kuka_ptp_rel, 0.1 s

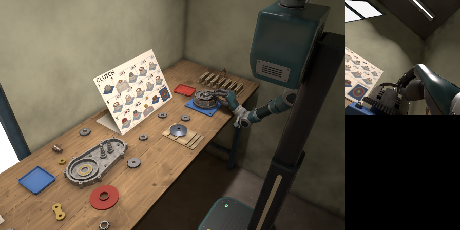R joints -17 10 -1 56 8 84 6, 366 -239 84, 100 3 -8, 8 -1 100, 0, tips 16 41 124, 25 52 126, 6 53 125, -10 43 56, -22 42 51. Torso joints 900. Base. Camera -135 881 861, 45 -65 -61, -81 -58 2

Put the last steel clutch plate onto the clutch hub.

PTP_REL {A1 -1.34, A2 0.26, A3 0.11, A4 2.48, A5 -0.06, A6 -2.66, A7 -0.42}
SET_thumb({thumb_x -2.0, thumb_y -7.0, thumb_z 2.0})
SET_index({index_x 0.0, index_y 3.0, index_z 1.0})
SET_middle({middle_x 0.0, middle_y 3.0, middle_z 2.0})
